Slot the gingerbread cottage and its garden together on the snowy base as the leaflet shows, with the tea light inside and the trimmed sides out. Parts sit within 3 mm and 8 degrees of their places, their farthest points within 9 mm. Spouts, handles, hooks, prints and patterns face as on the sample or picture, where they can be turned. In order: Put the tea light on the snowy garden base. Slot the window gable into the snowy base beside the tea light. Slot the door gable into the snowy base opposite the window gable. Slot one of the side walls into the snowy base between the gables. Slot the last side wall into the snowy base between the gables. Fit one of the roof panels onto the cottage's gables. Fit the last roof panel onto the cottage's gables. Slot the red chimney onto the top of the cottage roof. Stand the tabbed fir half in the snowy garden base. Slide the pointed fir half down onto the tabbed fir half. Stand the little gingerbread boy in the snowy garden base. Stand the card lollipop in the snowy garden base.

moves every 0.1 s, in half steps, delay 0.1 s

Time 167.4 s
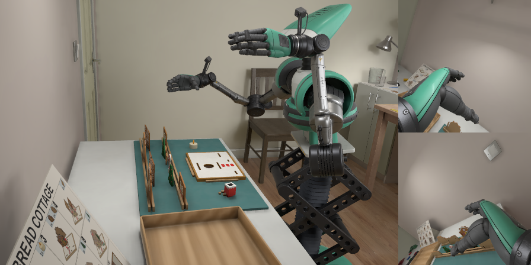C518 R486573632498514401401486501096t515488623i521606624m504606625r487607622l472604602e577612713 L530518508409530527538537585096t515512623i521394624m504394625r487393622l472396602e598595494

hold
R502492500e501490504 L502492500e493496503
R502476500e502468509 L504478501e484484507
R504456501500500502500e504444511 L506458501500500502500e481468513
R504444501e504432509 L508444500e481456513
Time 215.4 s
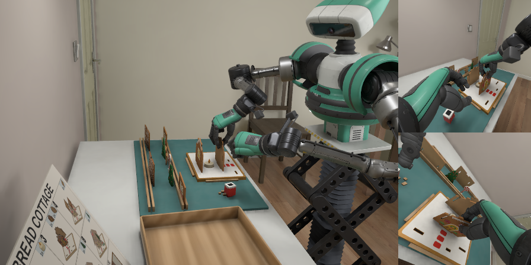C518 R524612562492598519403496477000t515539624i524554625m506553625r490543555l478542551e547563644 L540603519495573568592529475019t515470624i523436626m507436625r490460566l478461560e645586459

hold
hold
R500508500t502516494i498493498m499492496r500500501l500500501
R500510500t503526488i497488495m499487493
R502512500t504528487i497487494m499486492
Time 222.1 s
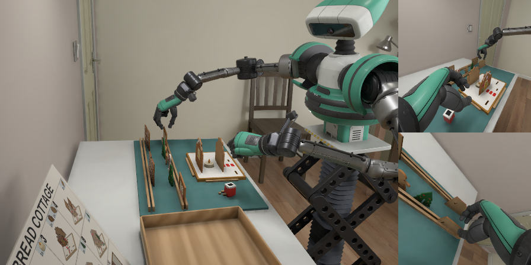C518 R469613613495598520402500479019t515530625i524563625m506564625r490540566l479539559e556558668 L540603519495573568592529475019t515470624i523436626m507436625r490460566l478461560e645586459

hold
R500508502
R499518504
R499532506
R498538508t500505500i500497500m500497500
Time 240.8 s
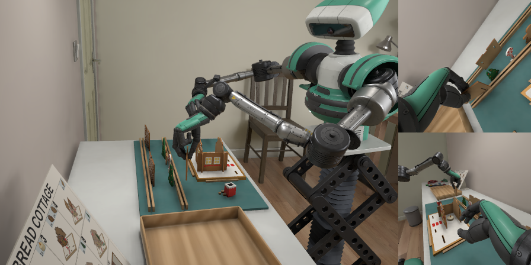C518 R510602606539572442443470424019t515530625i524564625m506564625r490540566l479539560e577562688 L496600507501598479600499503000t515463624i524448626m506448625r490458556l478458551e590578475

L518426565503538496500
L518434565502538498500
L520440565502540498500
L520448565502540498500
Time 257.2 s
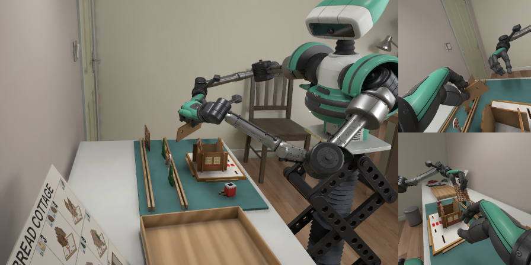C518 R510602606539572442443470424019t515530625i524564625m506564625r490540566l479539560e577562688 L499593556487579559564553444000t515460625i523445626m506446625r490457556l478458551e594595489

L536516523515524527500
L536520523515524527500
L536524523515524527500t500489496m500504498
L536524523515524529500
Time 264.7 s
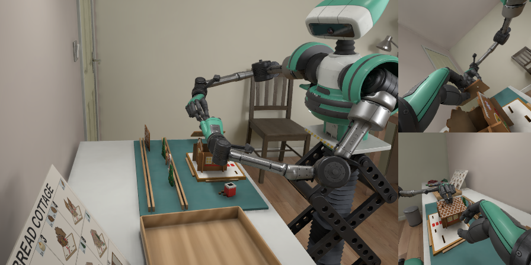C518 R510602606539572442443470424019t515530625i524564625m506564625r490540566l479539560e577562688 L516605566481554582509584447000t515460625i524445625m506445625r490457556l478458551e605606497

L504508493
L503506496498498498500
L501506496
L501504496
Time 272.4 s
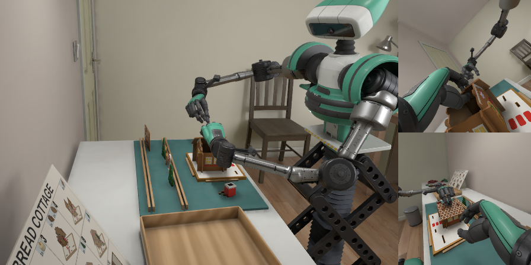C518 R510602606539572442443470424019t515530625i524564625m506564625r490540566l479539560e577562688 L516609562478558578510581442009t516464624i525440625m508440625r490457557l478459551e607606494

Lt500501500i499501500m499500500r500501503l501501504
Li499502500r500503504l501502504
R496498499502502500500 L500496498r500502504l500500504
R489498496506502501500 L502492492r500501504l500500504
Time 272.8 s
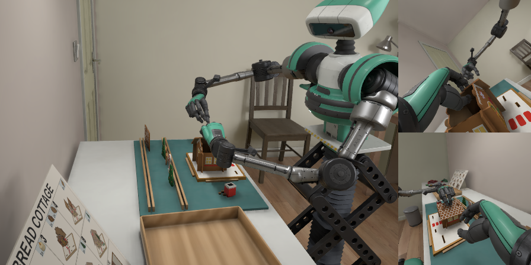C518 R510602606539572442443470424019t515530625i524564625m506564625r490540566l479539560e577562688 L516609562478558578510581442012t515467624i524439625m507439625r490460562l479461556e607606494

R475496491512502500500 L506486481500500498500r500500502l500500502
R462494486520504502500 L508480469501498494500r500499501
R447492481528506503500 L510472457500496488500t500507500i500494500m500494500
R435490479533508507500 L512466447500494482500t500512500i500488500m500488500
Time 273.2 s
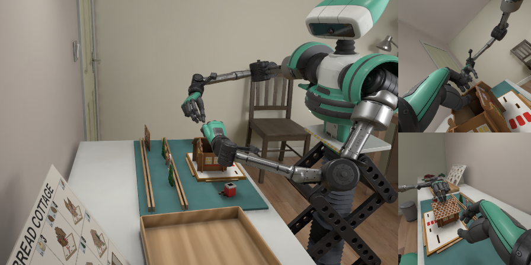C518 R504602605537578449441477422019t515530625i524564625m506564625r490540566l479539560e574563685 L517606558478559578513581443012t515467624i524439625m507439625r490460565l478461559e608606492

R429490476537508507500 L515464444499494473500t500514500i500486500m500486500
R427490476539510508500 L515468442500490467500e521478445
R433492477539510510500 L515472442499488463500
R437494479537510511500 L518480440498488461500
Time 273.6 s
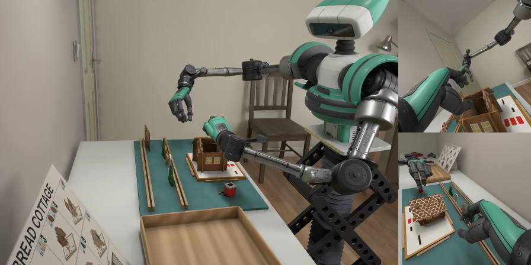C518 R490601601531590468437494422019t515530625i524564625m506564625r490540566l479539560e563561677 L520600547485563576531576443041t515481624i524425625m507425625r490460566l478461559e612603483

R441496478537510511500e455470448 L517484442498488461500
R443498479537510511500 L517490442497488463500
R447500479536512513500 L515498442495486462500
R451504480536512513500 L515504442493486462500
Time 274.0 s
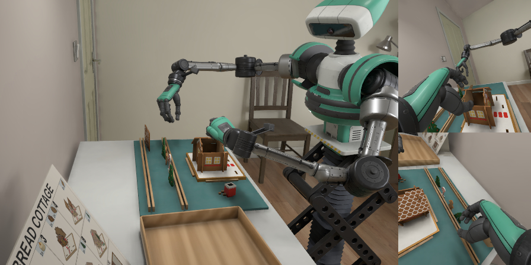C518 R477600598523597490432509427019t515530625i524564625m506564625r490540566l479539559e554556666 L524597535496567574555564446042t515482624i524424625m507424625r490460566l478461559e617597472

R455504481536512515500 L515510442493486464500
R457506481536510515500 L517514442491486464500
R460508484535510517500 L517518444490486466500
R464510485535510519500 L514518452492488470500
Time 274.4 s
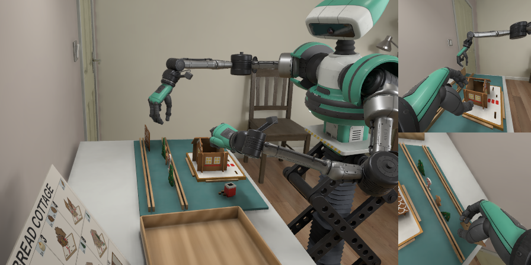C518 R468601595514598512425519436019t515530625i524564625m506564625r490540566l479539559e548552655 L528599523506571570575544450042t515482624i524424625m507424625r490460566l478461559e622591464

R468510486535510519500 L509518463494490476500
R472514484533510519500 L507514475495492483500
R476514485533510521500 L505508485
R480516488532510523500
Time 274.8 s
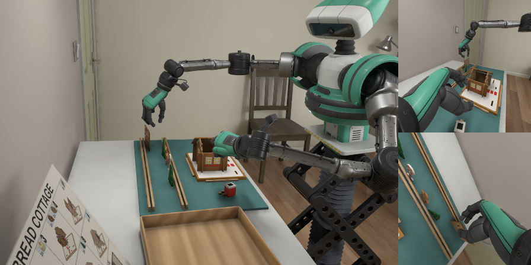C518 R461603593504594534418523447019t515530625i524564625m506564625r490540566l479539559e544549644 L530603516512572568584530454042t515482624i524424625m507424625r490460566l478461559e625587460

R482518488532510523500e493494454
R486520489532508523500e493496452
R488520489530508522500 L500500500
R492522490530508524500
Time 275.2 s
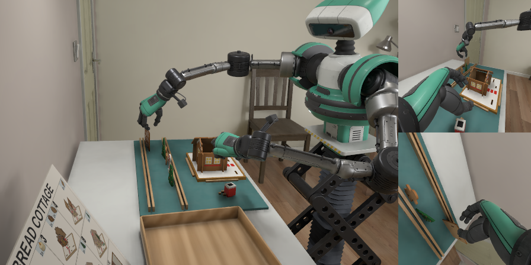C518 R457606592493583555412520458019t515530625i524564625m506564625r490540566l479539559e543548634 L530603515512572568584529454042t515482624i524424625m507424625r490460566l478461559e625586460

R496524491530508526500
R500526492530506526500
R501526494530504526500
R505528497530504526500
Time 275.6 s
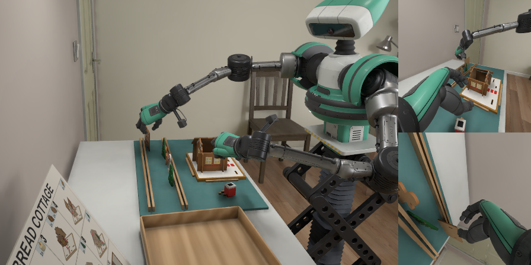C518 R455610590484571569407513465019t515530625i524564625m506564625r490540566l479539559e543551626 L530603515512572568584530454042t515482624i524424625m507424625r490460566l478461559e625586460

R507528495526504525500
R509524496522504523500
R507518497519502518500
R504512499514502513500
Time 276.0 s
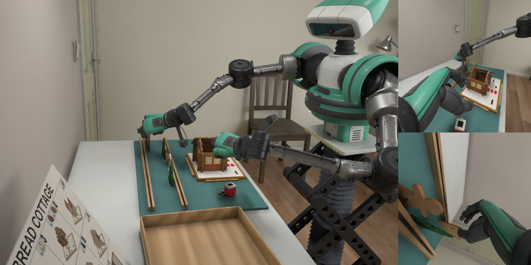C518 R456615590475552582405502469019t515530625i524564625m506564625r490540566l479539559e544556618 L530603515512572568584530454042t515482624i524424625m507424625r490460566l478461559e625586460

hold
R502502498502500502500
R500500500
hold
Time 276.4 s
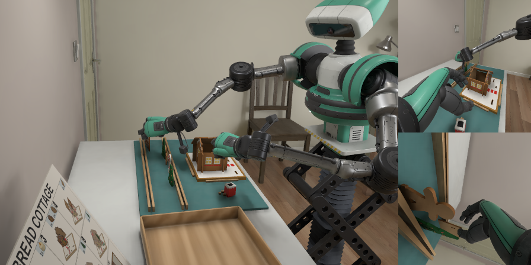C518 R457616590473547584405499470019t515530625i524564625m506564625r490540566l479539559e544558616 L530603515512572568584530454042t515482624i524424625m507424625r490460566l478461559e625586460

hold
R499502506
R497506514
R495512524
R495516527t500505500i500497500m500497500
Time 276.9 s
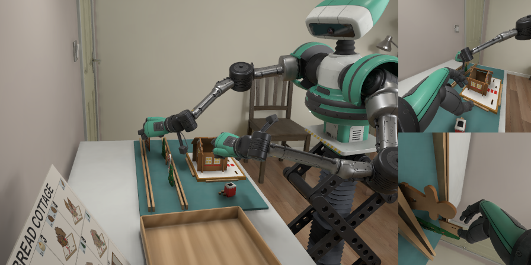C518 R456616591473547584405499470019t515530625i524564625m506564625r490540566l479539559e544558616 L530603515512572568584530454042t515482624i524424625m507424625r490460566l478461559e625586460

R493516523502500500500t500507500i500495500m500495500
R495510517i500495500m500495500
R498506508t500506500i500495500m500495500
Rt500506500i500495500m500495500
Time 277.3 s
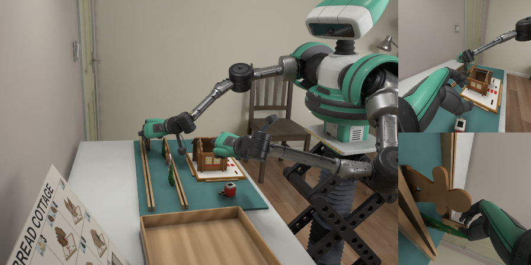C518 R455619595473546584405499470009t515536625i524560625m506560625r490540566l479539559e544560618 L530603515512572568584530454042t515482624i524424625m507424625r490460566l478461559e625586460

R502500500t500506500i500494500m500495500
Ri500494500m500495500
Rt500505498i499498499m500499499
Rt501510496i499498498m500497498r500500498l500501499
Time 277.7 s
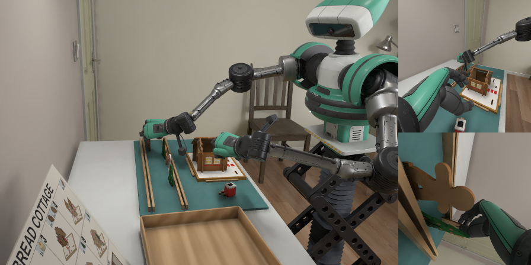C518 R455620596473546584405499470001t515539626i525555626m507555626r490540566l479539559e544560619 L530603515512572568584530454042t515482624i524424625m507424625r490460566l478461559e625586460

Rt502515495i498496498m499496497r500500497l500500497
Rt502514495i499495498m499494497l501500497
Rt501512496i499494498r500500497l501500497
R500494500t501511496r500500497
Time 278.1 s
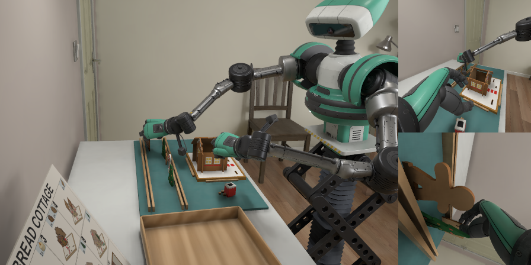C518 R455620596473546584405499470000t515541625i524556626m506556626r490540563l479539557e544560619 L530603515512572568584530454042t515482624i524424625m507424625r490460566l478461559e625586460

R500488500r500500497l500500498e498486502
R500476500r500500497l500500498
R500462500
R500460500t501511496r500501497l500501498
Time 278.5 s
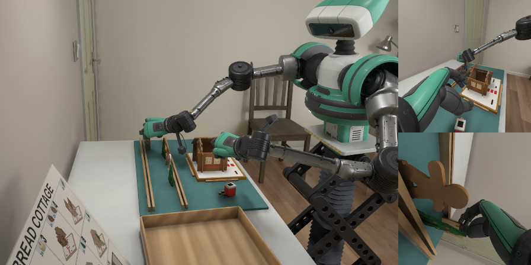C518 R455617596473546584405499470000t515541625i524555626m506556625r491540560l479539554e544558619 L530603515512572568584530454042t515482624i524424625m507424625r490460566l478461559e625586460

R500466502l500501498
R500480500
Rm500495497r499501499l500501499
hold
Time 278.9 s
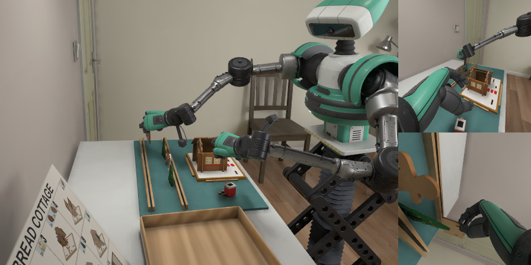C518 R455611596473546584405499470000t515541625i524555626m506556625r491541557l479540552e543554622 L530603515512572568584530454042t515482624i524424625m507424625r490460566l478461559e625586460

hold
Rr500501499l500501499 L499500506496496499500t500495500i500504500m500505500
L496500511494492499500e502488492
L491502523488486498500i500504500m500505500
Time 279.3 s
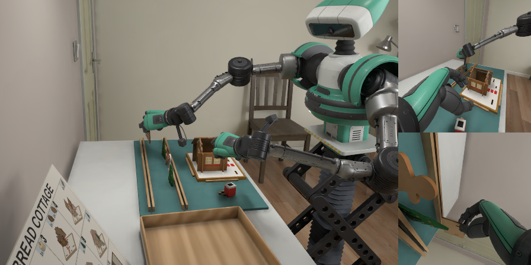C518 R455611596473546584405499470000t515541625i524555626m507556625r490541557l478541551e543554622 L530603515511573568584529455041t515481624i524425625m507425625r490460566l478461559e626586460

L488502530484480497500t500497500i500504500m500505500
L488504542480474498500t500497500i500504500m500505500
L484504548478468500500i500504500m500505500
L484504552478466500500t499497500i500504500m500505500
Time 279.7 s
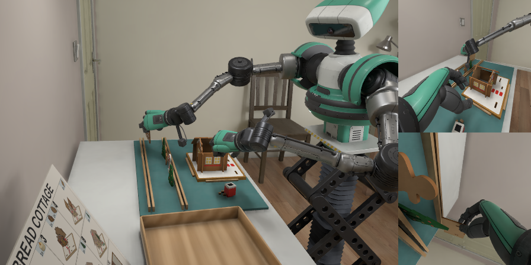C518 R455611596473546584405499470000t515541625i524555626m507556625r490542556l478542551e543554621 L527604521504579561590523463029t516476624i524431625m507432625r490460566l478461559e626583458

L482504551479466502500t499497500i500504500m500505500
L482506551479466502500t500496500i500504500m500505500
L480506549479464502500t500496500i500504500m500505500
L480506549481462504500t500496500i500504500m500505500
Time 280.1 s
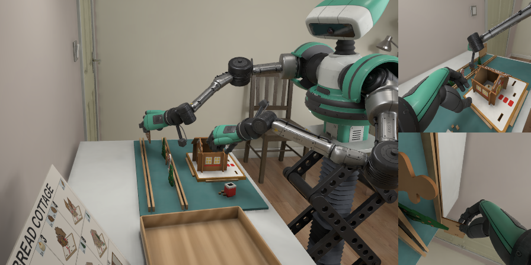C518 R455611596473546584405499470000t515541625i524555626m507556625r490542556l478542551e543554621 L523606530491588547596520482020t515472624i524436625m507438625r490460566l478461559e622583459

L480506549480462506500t500496500i500505500m500505500
L482508549482462507500t500496500i500505500m500505500
L481508547484464507500t500496500i500505500m500505500
L484512540487470506500t500496500i500505500m500505500
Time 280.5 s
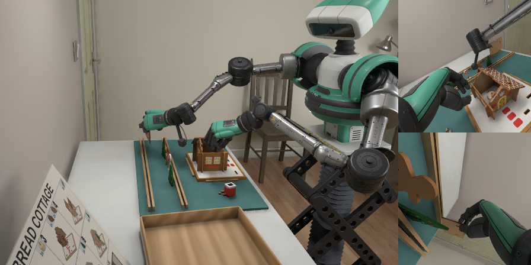C518 R455611596473546584405499470000t515541625i524555626m507556625r490542556l478542551e543554621 L519607540478592532597522504009t515467624i524441625m507445625r490460566l478461559e613592468

L488516530489476504500t500496500i500505500
L492516519493486503500t500496500i500505500
L498514510495492503500t500496500
Lt500496500
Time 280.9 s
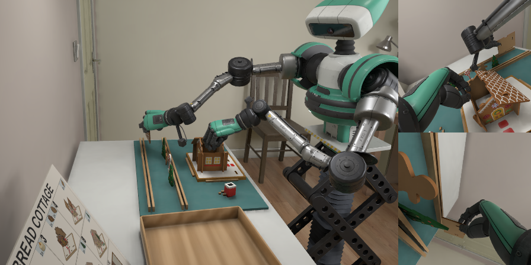C518 R455611596473546584405499470000t515541625i524555626m507556625r490542556l478542551e543554621 L516610546471593521595526518000t515463624i524446626m507449625r490460566l478461559e607598479

Lt500496500
L500500500t500496499i499503499m499502499
Lt502482492i497510496m499509495r500500498l501499499
Lt502477489i496512495m499512493r500500497l501499497
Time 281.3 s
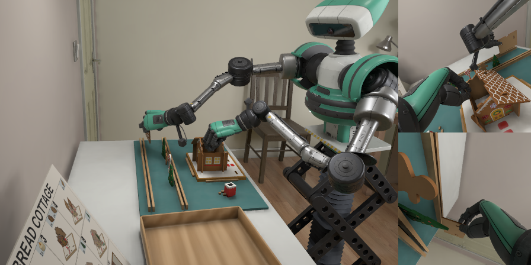C518 R455611596473546584405499470000t515541625i524555626m507556625r490542556l478542551e543554621 L516611546469593519594528519000t515459625i524449625m506449625r490460566l478461559e607598479

L500502500t501487495i498507498m499506497r500500497
Rt502510497r500501500 L500504500t500497499i499502499m500502499r500500497l501500497
L500510500t500501500i500501499m501500500r500500497l500500498
L500512500r500500497l500500498
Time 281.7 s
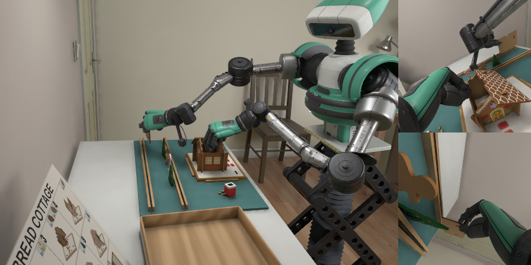C518 R455611596473546584405499470000t515541625i524555626m507556625r490542556l478542551e543554621 L515611546469593519594527519000t515457623i524451625m505451625r490460562l479460556e607598480

L500514500r500499498l500499498
L500512502l500499499
L500512502t501491497i500502499m500503498r500499501l500500501
L498514500t503475488i497510495m499511494
